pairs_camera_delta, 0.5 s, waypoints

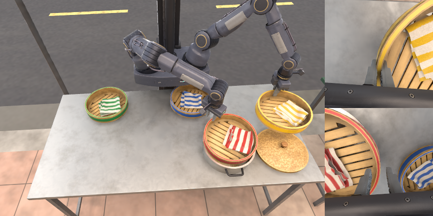R 246 44 1102, 4 54 84, -74 -55 39, 28. L 631 -83 1220, 3 65 76, 0 76 -65, 6. Base. Camera 1796, -2 -65 -76

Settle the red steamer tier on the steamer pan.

R: position x=+3 y=+15 z=+24 rotation rx=-0.5 ry=+0.1 rz=-0.2 | L: position x=+0 y=+0 z=-1 rotation rx=-0.6 ry=+0.0 rz=+0.0 grip=-6 | base forward=+0 left=+0 turn_left=+0.0
